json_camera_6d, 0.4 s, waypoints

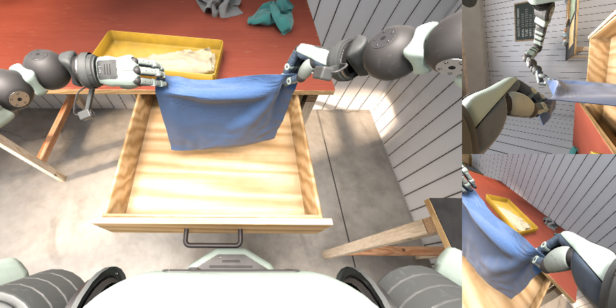R 119 -157 480, -41 40 82, -25 -91 33, 0, tips 12 38 103, 19 43 106, 3 38 106, -11 38 102. L -151 -157 480, 68 -12 73, -74 -9 67, 0, tips 14 -33 105, 18 -45 106, 3 -39 105, -11 -39 103. Base. Head 0 60. Camera 1368, 0 -50 -87
{"right": {"position": [0.119, -0.157, 0.480], "rotation": [-0.879, 0.070, -0.471, -0.247, -0.913, 0.325], "gripper": 0.000, "thumb": [0.012, 0.038, 0.103], "index": [0.019, 0.043, 0.106], "middle": [0.003, 0.038, 0.106], "ring": [-0.011, 0.038, 0.102]}, "left": {"position": [-0.151, -0.157, 0.480], "rotation": [0.016, 0.988, 0.156, -0.736, -0.094, 0.671], "gripper": 0.000, "thumb": [0.014, -0.033, 0.105], "index": [0.018, -0.045, 0.106], "middle": [0.003, -0.039, 0.105], "ring": [-0.011, -0.039, 0.103]}, "base": [0.000, 0.000, 0.000], "head": [0.001, 1.048]}

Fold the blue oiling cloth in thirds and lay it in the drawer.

{"right": {"position": [0.120, -0.149, 0.492], "rotation": [-0.879, 0.070, -0.471, -0.247, -0.913, 0.324], "gripper": 0.000, "thumb": [0.019, 0.071, 0.080], "index": [0.014, 0.018, 0.092], "middle": [0.005, 0.026, 0.097], "ring": [-0.011, 0.038, 0.102]}, "left": {"position": [-0.151, -0.150, 0.492], "rotation": [0.015, 0.988, 0.156, -0.735, -0.095, 0.671], "gripper": 0.000, "thumb": [0.020, -0.076, 0.077], "index": [0.015, -0.017, 0.090], "middle": [0.005, -0.028, 0.097], "ring": [-0.011, -0.039, 0.102]}, "base": [0.000, 0.000, 0.000], "head": [0.000, 1.046]}
